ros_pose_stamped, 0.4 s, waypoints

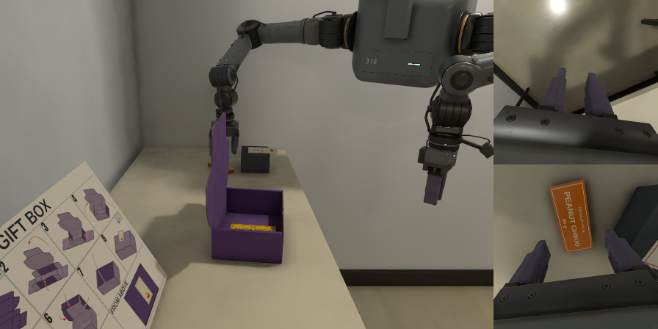R 316 -514 77, -3 -9 -100, -94 33 0, 81. L 380 250 151, 0 0 -100, 100 2 0, 30. Base. Camera 1313 451 510, -72 -61 -33, -65 76 3
right_pose: {position: {x: 0.3161, y: -0.5137, z: 0.0774}, orientation: {x: 0.578, y: -0.815, z: 0.026, w: 0.037}}
right_gripper: {position: 0.0812}
left_pose: {position: {x: 0.3803, y: 0.2496, z: 0.1514}, orientation: {x: -0.702, y: -0.712, z: -0.002, w: 0.001}}
left_gripper: {position: 0.0298}
base: {forward: 0.0000, left: 0.0000, turn_left: 0.000}

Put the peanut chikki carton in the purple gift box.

right_pose: {position: {x: 0.3166, y: -0.5142, z: 0.0176}, orientation: {x: 0.579, y: -0.814, z: 0.026, w: 0.037}}
left_pose: {position: {x: 0.3804, y: 0.2494, z: 0.1515}, orientation: {x: -0.702, y: -0.712, z: -0.002, w: 0.001}}
base: {forward: 0.0000, left: 0.0001, turn_left: 0.000}
